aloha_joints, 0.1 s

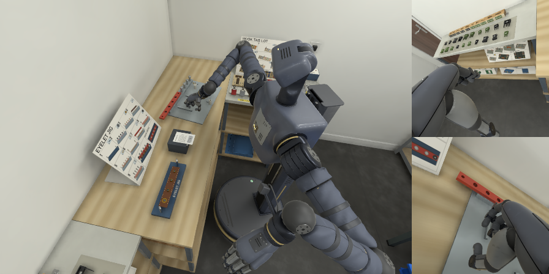R joints 57 99 -84 137 33 -66 95, 362 -430 103, 0 0 -100, 80 -60 0, 19, tips 16 23 107, 17 71 107, 6 43 74, -10 40 66, -21 39 59. L joints 127 111 -91 136 -98 94 -144, 327 442 316, 0 0 -100, -97 -26 0, 96, tips 15 12 123, 21 -106 124, 4 -106 125, -13 -107 122, -28 -104 102. Torso joints 698. Base. Camera 475 560 990, -13 -64 -76, -98 17 2
[2.219, 1.939, -1.580, 2.367, -1.710, 1.647, -2.511, 1.00, 0.015, 0.012, 0.123, 0.021, -0.106, 0.124, 0.004, -0.106, 0.125, -0.013, -0.107, 0.122, -0.028, -0.104, 0.102, 0.992, 1.732, -1.468, 2.394, 0.572, -1.152, 1.650, 0.20, 0.016, 0.023, 0.107, 0.017, 0.071, 0.107, 0.006, 0.043, 0.074, -0.010, 0.040, 0.066, -0.021, 0.039, 0.059, 0.698, 0.000, 0.000, 0.000]

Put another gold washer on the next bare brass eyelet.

[2.220, 1.938, -1.579, 2.367, -1.710, 1.649, -2.511, 1.00, 0.015, 0.012, 0.123, 0.021, -0.106, 0.124, 0.004, -0.106, 0.125, -0.013, -0.107, 0.122, -0.028, -0.104, 0.102, 1.040, 1.871, -1.545, 2.331, 0.603, -1.007, 1.590, 0.20, 0.016, 0.023, 0.107, 0.017, 0.071, 0.107, 0.006, 0.044, 0.074, -0.010, 0.040, 0.066, -0.021, 0.039, 0.059, 0.697, 0.000, 0.000, 0.000]
